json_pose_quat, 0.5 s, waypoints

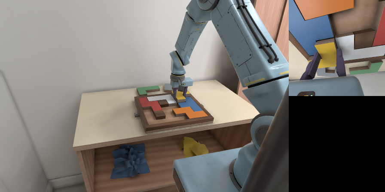R 547 63 56, 0 0 -100, -2 100 0, 43. Base. Camera -167 384 486, 85 -19 -49, -22 -98 0
{"arm": {"position": [0.547, 0.063, 0.056], "rotation": [0.001, 0.011, -1.000, -0.001], "gripper": 0.043}, "base": [0.000, 0.000, 0.000]}

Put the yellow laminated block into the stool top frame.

{"arm": {"position": [0.547, 0.064, 0.043], "rotation": [0.000, 0.011, -1.000, 0.000], "gripper": 0.030}}
